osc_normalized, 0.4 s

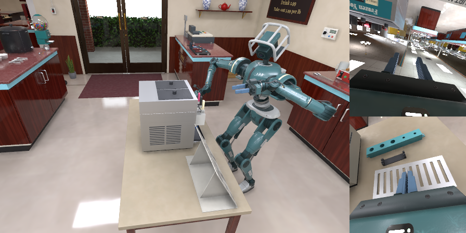R 408 -428 95, 72 -31 -62, -39 -92 0, 3. L 485 249 501, 93 -34 -16, 34 94 0, 46. Base. Camera 1236 1056 944, -36 -77 -52, -91 40 3

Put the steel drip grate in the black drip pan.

[0.016, 0.696, 0.062, -0.009, 0.005, 0.053, 0.99, 0.000, 0.000, 0.000, 0.000, 0.000, 0.000, 0.16, 0.000, 0.000, 0.000]
